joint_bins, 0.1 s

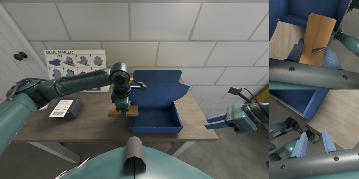R joints 56 106 -69 132 113 -53 -25, 304 -311 979, 19 49 -85, 69 -68 -24, 33. L joints 75 24 -77 112 80 -101 -3, 377 47 965, 0 0 -100, -100 -3 0, 47. Torso joints 418. Base. Head 0 43. Camera 112 0 1351, 73 0 -68, 0 -100 0

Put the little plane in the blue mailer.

128 128 128 128 128 128 128 77 131 110 124 112 127 130 130 95 128 128 128 128 128 128
